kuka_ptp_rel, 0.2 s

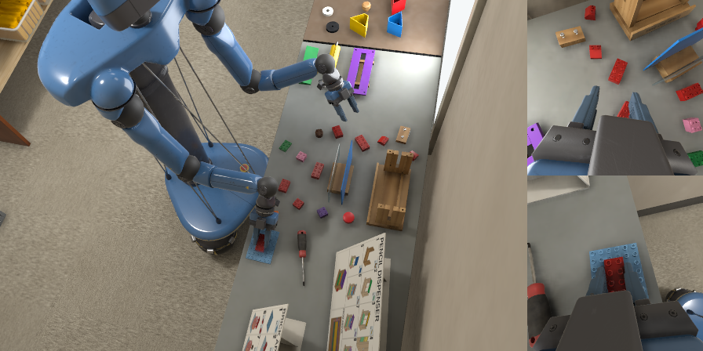R joints -16 13 88 -43 -96 80, 549 -242 38, 22 -65 -73, -95 -32 0, 30. L joints 28 9 109 27 -89 -38, 562 355 116, 60 -19 -78, -30 -95 0, 50. Torso joints 616. Base. Camera 1080 -596 1779, -35 30 -89, 81 57 -13

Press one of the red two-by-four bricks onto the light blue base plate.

R: PTP_REL {A1 0.02, A2 -0.01, A3 -0.78, A4 0.06, A5 0.59, A6 0.53}
R: GRIP(0.2)
